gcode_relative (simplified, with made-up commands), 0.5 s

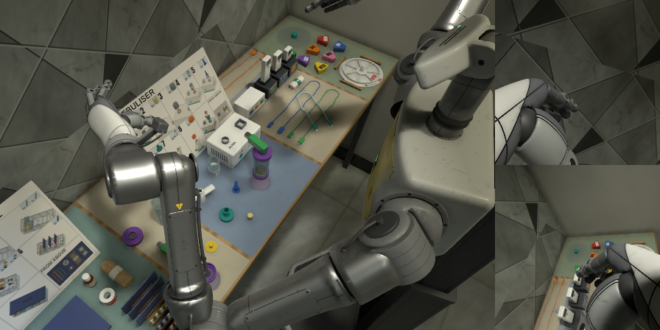R 419 -454 1302, 77 5 -63, -21 -92 -33, 104, tips 9 -10 133, 25 112 135, 7 113 135, -11 113 131. L 664 144 1357, 14 -86 -50, -94 5 -34, 104, tips 9 10 133, 25 -112 135, 6 -113 135, -11 -113 131. Base. Camera 257 591 1915, 19 -56 -81, -94 -35 2

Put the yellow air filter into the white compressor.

T1 G91 G1 X-6.5 Y1.8 Z2.8 A0.0 B-0.2 C0.0 S103.7
T2 G91 G1 X-6.4 Y2.4 Z2.8 A-0.1 B-0.4 C0.0 S103.7
M100 (base) -75.5 19.3 0.0
